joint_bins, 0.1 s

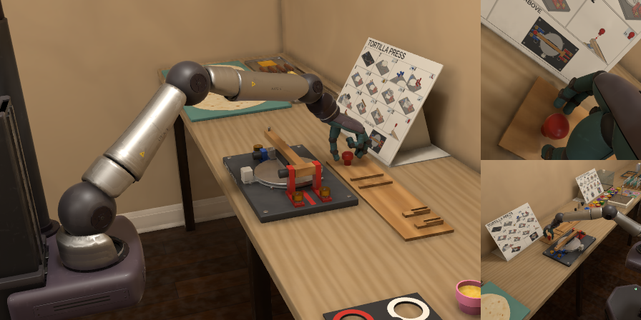R joints -30 56 -13 49 -6 42 28, 749 272 38, 0 0 -100, 100 1 0, 48, tips 14 16 124, 24 78 125, 6 78 125, -10 40 66, -21 39 60. Torso joints 580. Base. Camera 127 -1145 682, 20 90 -39, 97 -25 -7

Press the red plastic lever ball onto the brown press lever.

128 128 128 128 128 128 128 110 129 132 128 128 124 128 128 124 128 128 128 128 128 128 128 128 128 128 128
